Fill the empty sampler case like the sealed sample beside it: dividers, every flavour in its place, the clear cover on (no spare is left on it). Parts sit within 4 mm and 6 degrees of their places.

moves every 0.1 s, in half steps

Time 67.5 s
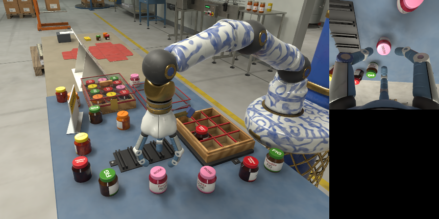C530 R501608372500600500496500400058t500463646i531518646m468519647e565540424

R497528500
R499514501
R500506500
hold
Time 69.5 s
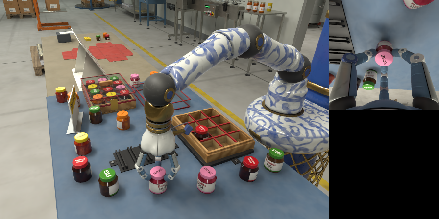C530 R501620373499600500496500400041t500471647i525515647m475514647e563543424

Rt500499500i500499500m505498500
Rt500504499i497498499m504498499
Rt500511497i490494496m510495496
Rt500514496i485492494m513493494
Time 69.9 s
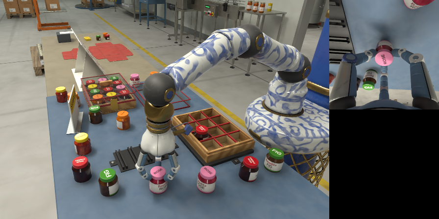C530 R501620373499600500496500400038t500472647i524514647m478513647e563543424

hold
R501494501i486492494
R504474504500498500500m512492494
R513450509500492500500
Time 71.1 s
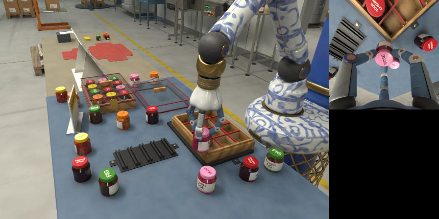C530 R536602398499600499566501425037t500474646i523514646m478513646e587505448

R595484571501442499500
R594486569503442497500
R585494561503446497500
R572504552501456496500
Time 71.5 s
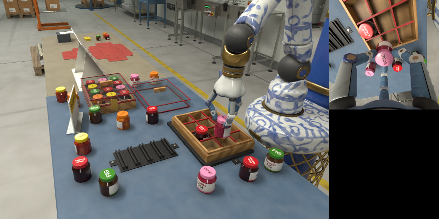C530 R553600411498600500588501453037t500474646i523514646m478513646e606496458

R542518531500474497500
R515530511
R500526503501498499500
R499514501
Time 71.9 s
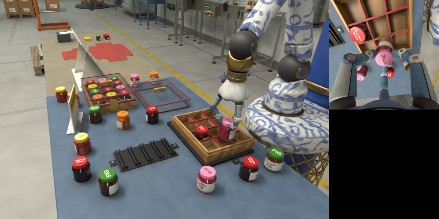C530 R558606415500600500593500464037t500474646i523514646m478513646e609495459

R500504500
hold
hold
hold
R500510500501500501500
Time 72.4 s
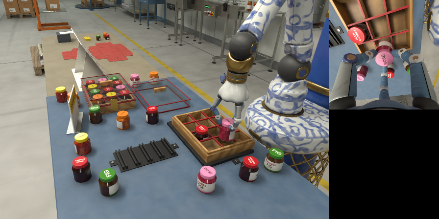C530 R558606415500600500593500464037t500474646i523514646m478513646e608495458

R500522500501498501500
R500532500501498501500t500515494i482487490
R501536501
R501536501
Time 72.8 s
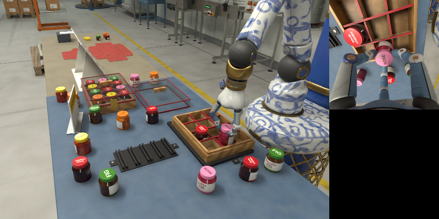C530 R558613415499600501594502465037t500473646i523514646m478513646e603497457

R500532500
R500522500
R500512500
R501504501m517489492
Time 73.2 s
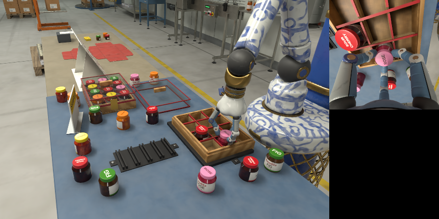C530 R558618415499600501594502465037t500473646i523514646m478513646e599498456

hold
hold
hold
Rt500508497i490493496m509494496
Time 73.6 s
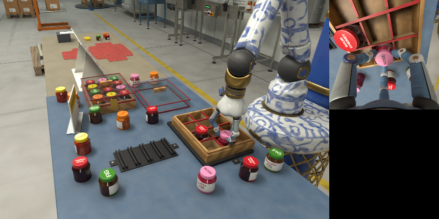C530 R558618415499600501594502465037t500473646i523514646m478513646e599498456

R500496500t500501500i500500501m501500500
R500492500t500499500i501500500m499501500
R500486497t500499500i501501500m499501500
R502472491500502500500t500498500i501501499m498501500
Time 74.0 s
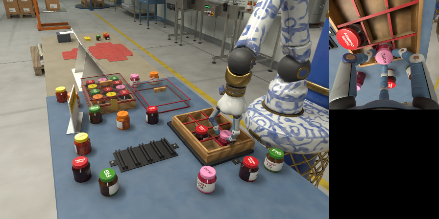C530 R558617415498600501594502465041t500471647i525515647m477514646e600498456

R508460480500506500500t500498499i502501499
R518460451500514500500t500492500i507504500m492504500
R526464418499520499500t500493500i506503500
R532470399499524499500m494504500
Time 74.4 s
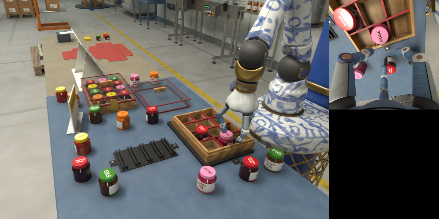C530 R562608402499600501589501454054t500464647i530518647m470517646e604497454

R535476399499526499500i502501500m497502500
R531488409499524499500
R525504428499518499500
R514520458497510500500
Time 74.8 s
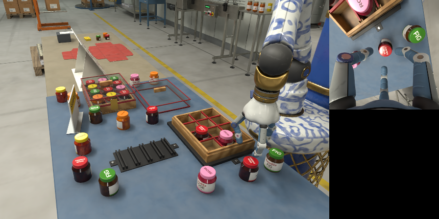C530 R569607385500600501581501441057t500463647i531518647m468518647e600500447

R505528486
R500524500
R499514501500500500500
hold
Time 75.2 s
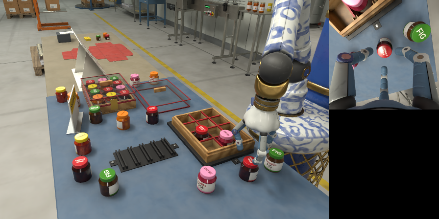C530 R569611384499600500580501440057t500463647i531518647m468518647e598501444

R500500500
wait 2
R500516500t500501500i499499500m501499500
R503534500t500505499i494496499m506496499
R501538499t500502500i498499500m502499500
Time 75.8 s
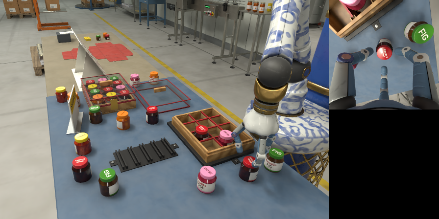C530 R569615384500600500580500440055t500465646i530518646m469517646e596502443

R500532500t500504499i495497499m505497499
R501522501t500500501i501500500m499501500
R500510500500502500500
R500504500i502501501
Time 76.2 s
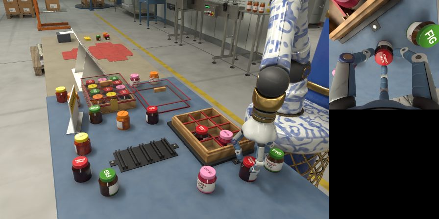C530 R569620384500600500580500440050t500467647i528516646m472516646e594504441

hold
hold
hold
Rt500506500i495497500m503498501
hold
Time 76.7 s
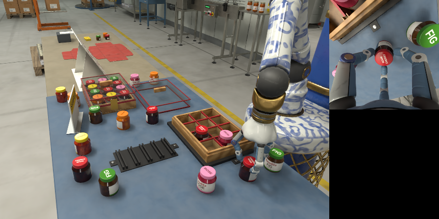C530 R569620384500600500580500440048t500469647i528516647m472516647e594504441

Rt500506500i495497500m504498501
Ri495497500m505497500
Rt500501500i495497500m505497500
Rt500500499i499500499m505497499
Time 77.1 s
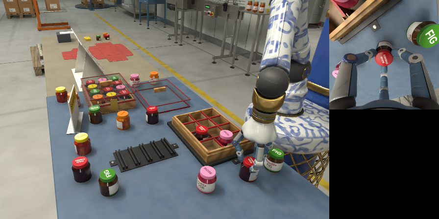C530 R569620384500600500580500440040t500472647i524514647m476514647e594504441

Rt500505498i495498498m504498498
Rt500512496i488494495m511494495
Rt500514495i484491493m514493493
Rm514492494
R500482500i486490494
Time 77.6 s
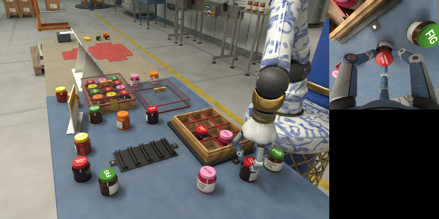C530 R569620384500600500580500440037t500474646i523514647m477513646e594504441

R500456500
R500426503
R502400510500498500500
R503408538500492500500t500513495i484489492m515491493
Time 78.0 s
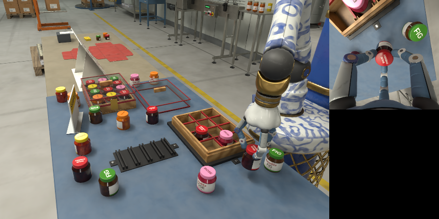C530 R569609384499600500580500440037t500474646i523514647m477514646e601499446

R506444579500482500500t500515494i482488491m517490492
R508478610501476499500t500516494i480487490m519489491
R508492619501476499500
R509502614501476499500
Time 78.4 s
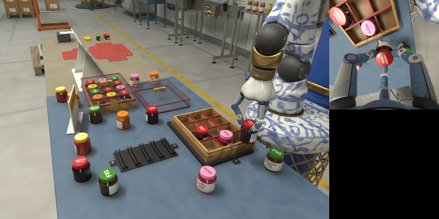C530 R570598402499600500587501451037t500474647i523513646m477513646e617494458

R508512607501476499500
R505524578501484499500
R502534537
R500534508
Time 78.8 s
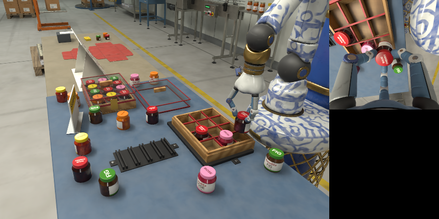C530 R572603421500600499593500464037t500474647i523513647m477513646e625493461

R500522500
R501510501
hold
hold
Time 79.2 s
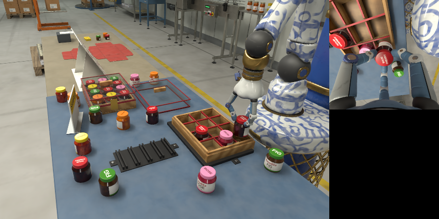C530 R572606421500600500593500464037t500474647i523513647m477513646e622493461

R499498499500498500500
hold
R500498500
R500504500501500501500
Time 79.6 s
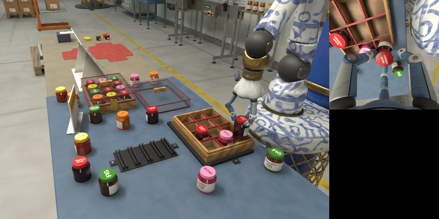C530 R571606421500600500593500464037t500474647i523513647m477513646e622493461

R499516501503500503500
R499526501501498501500
R500532500
R501534499
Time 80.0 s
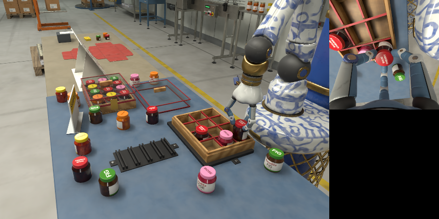C530 R571612421499600501594501465037t500474647i523513647m477513646e617494459

R500534500
R500526500
R501516501
R500506500
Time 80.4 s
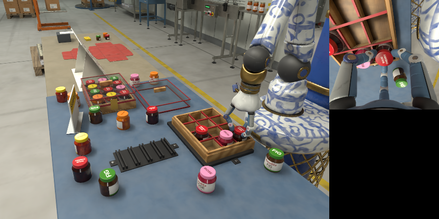C530 R571618421499600501594501465037t500474647i523513646m477513646e612495458

Ri481486490
hold
hold
Rt500508497i490493496m509494496
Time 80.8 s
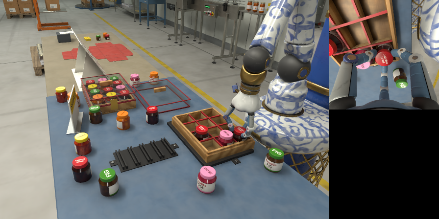C530 R571618421499600501594501465037t500474647i523513646m478513646e612495458

R501496501t500501500i499500500m499500500
R501492501t500499500i500501500
R500488500t500499500i501501500m499501500
R504474493500502500500t500498500i502501500m499501500
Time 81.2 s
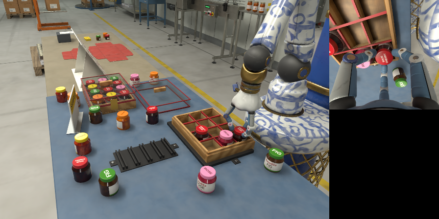C530 R571616421499600501594501465041t500471647i525514647m476514646e613494458

R513460482500504500500t500498500m498501500
R533458455500510500500t500492499i507504499m493504500
R552466428500514500500m493504500
R563472414499518499500t500494500
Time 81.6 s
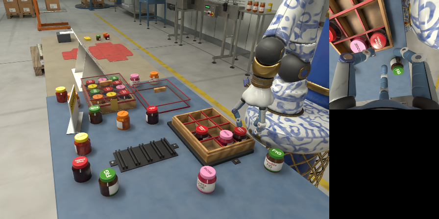C530 R578608412498600501591502459052t500465646i530517646m471517647e620493459

R565478413499518499500
R559490421497518497500
R548504433497514497500
R528520461499508499500
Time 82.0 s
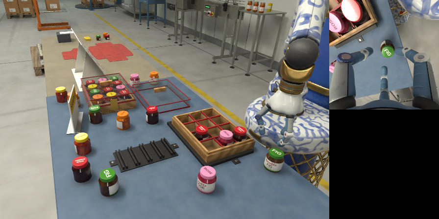C530 R591606396499600500585501448058t500463647i532518646m468519647e618494455

R511530485
R501526499
R500514500499500499500
R500506500
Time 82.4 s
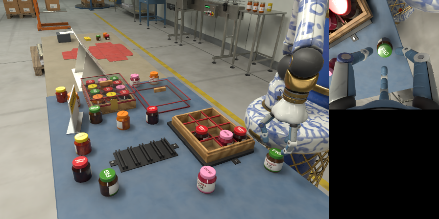C530 R592611394499600500585501447058t500463647i532519646m468519647e613495452

hold
hold
hold
R501516501t500501500m500499500
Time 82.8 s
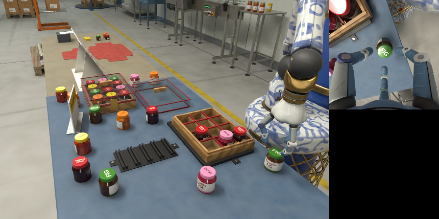C530 R592611394500600500585500447058t500463647i532519646m468519647e613495452

R503532500t500505499i495497499m506496499
R501536499t500503500i499499501m502499500
R500532500t500504499i497498500m503498499
R501522501t500509498i490494498m510494497
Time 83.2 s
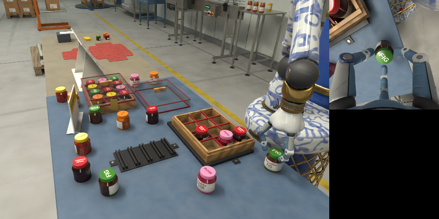C530 R593619394500600500585500447051t500467646i530517646m472516646e608497448

R501510501t500501500i499500500m500500501
R500504500t500498501m498501501
Rt500495501m495503502
hold
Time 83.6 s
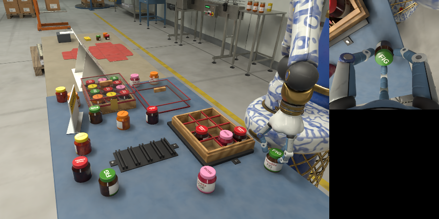C530 R593620394500600500585500447051t500466647i529517646m471516647e607497447

Rt500499500m499501500
Rt500503500i498499500m503498500
Rt500505500i496498500m505497500
Rt500505500
Rt500505500i496498500m505497500
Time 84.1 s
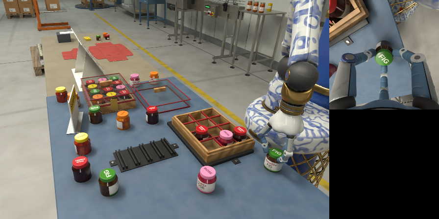C530 R593620394500600500585500447043t500470647i526515646m475514647e607497447

Rt500505500i496498500m505497500
Rt500500499i496498500m502499500
Rt500503499i498498499m504498498
Rt500509497i491494496m511493495
Rt500515495i484491493m518490492
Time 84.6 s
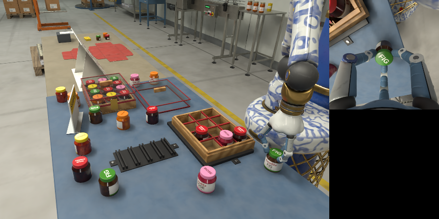C530 R593620394500600500585500447038t500473646i524514646m478513647e607497447

Rt500512496i487493495m514491494
R499494501
R499470501500502500500
R499440501500508500500
R486416506500532500500
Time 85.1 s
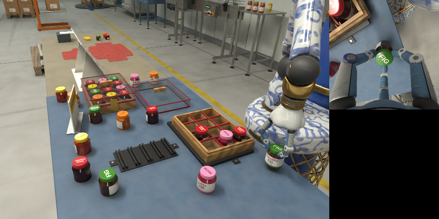C530 R592614394500600500583500445037t500473646i523514646m478513647e612496451

R471412508500556500500t500512496i485491494m515490493
R462430512500574500500t500514494i484490492m517489491
R459452512500582500500t500515494i482489491m519488490
R458470513500584500500
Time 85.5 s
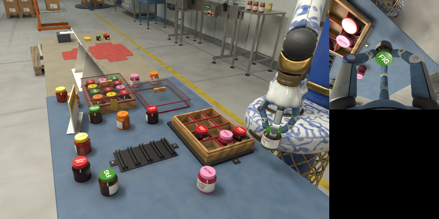C530 R585599396499600500546500411037t500473646i523514646m478513646e620494457

R458480513500584500500
R458486513500584500500
R460488515500584500500
R460492515500584500500
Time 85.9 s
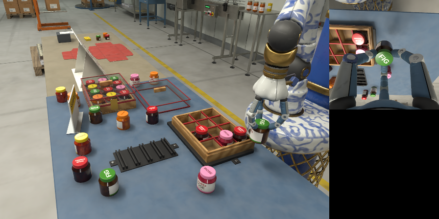C530 R576595399500600500485500401037t500473646i523513646m478513646e619494457

R460494515500584500500
R458496513501584501500
R458498513500584503500
R458500513499584501500
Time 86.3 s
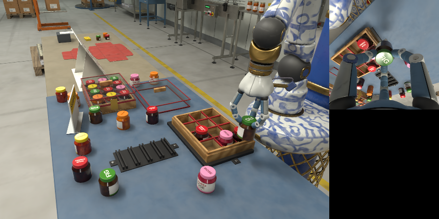C530 R567595402500600500430500429037t500473646i523513646m478513646e615494456

R458500513499584501500
R460500515500584500500
R460500515500584500500
R458502513500584500500
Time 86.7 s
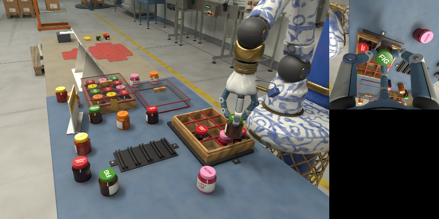C530 R558595405500600500401500484037t500473646i523513646m478513646e610495455

R459504512500584503500
R461506513500586503500
R460508515499584501500
R460516515500580500500
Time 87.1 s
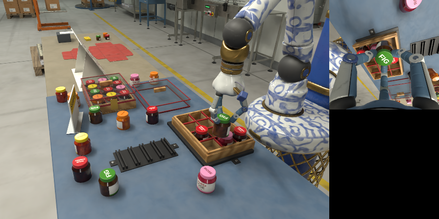C530 R549597408500600500410500544037t500473646i523513646m478513646e606497454

R465526512500570500500
R480536507500544500500e471510496
R494540503
R500530500
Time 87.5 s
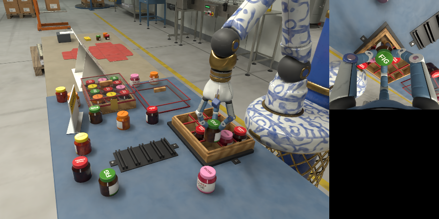C530 R545604409500600500431500572037t500473646i523513646m478513646e599499452

R501516499i482490492m518487491
hold
hold
R500498500
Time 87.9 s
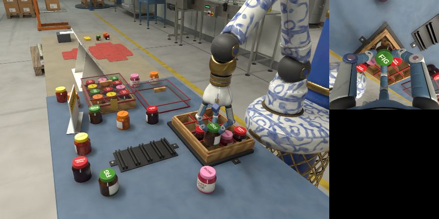C530 R545606409500600500430500572037t500473646i523514646m477512647e598499451

hold
R500500500
R500510503
R499520504497500500500
R500530503
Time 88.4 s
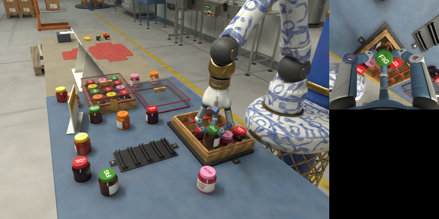C530 R544609409500600499430501572037t500473646i523514646m477512647e597500451

R500534500499500499500
R500534500
R500530500
R500520500
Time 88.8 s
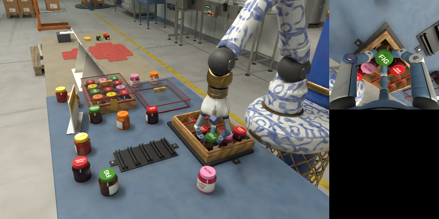C530 R544617409501600499430502572037t500473646i522514646m477512647e593502450

R501512501
hold
hold
hold
Ri483489492
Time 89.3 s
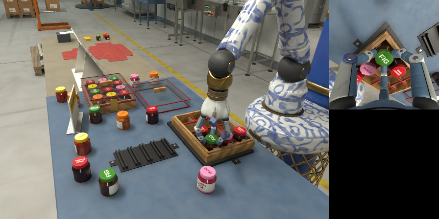C530 R545618410501600499430502572037t500473646i523514646m477512647e593502449

Rt500512495i487491494m515491493
Rt500504498i496497498m505497498
R500496500t500499500i500501500m499500500
R500492500t500499500i501501500m499501500
